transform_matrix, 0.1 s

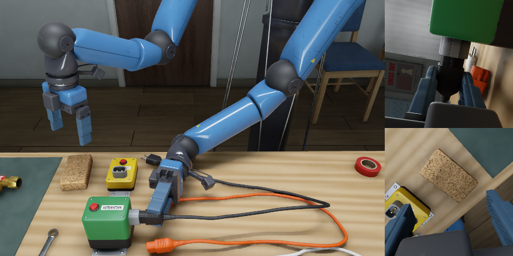R 626 -260 142, 10 -1 -99, 0 -100 1, 94. L 660 27 66, 94 33 -1, -1 0 -100, 31. Camera 980 327 599, -68 -45 -58, -55 83 0
right matrix: 0.995 -0.001 0.100 0.626 0.001 -1.000 -0.013 -0.260 0.100 0.013 -0.995 0.142; gripper: 0.094
left matrix: 0.327 -0.006 0.945 0.660 -0.945 -0.003 0.327 0.027 0.001 -1.000 -0.006 0.066; gripper: 0.031

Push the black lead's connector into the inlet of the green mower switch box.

right matrix: 0.995 -0.001 0.099 0.626 0.001 -1.000 -0.012 -0.260 0.099 0.012 -0.995 0.141
left matrix: 0.317 -0.007 0.948 0.667 -0.948 -0.004 0.317 0.020 0.001 -1.000 -0.008 0.067; gripper: 0.000
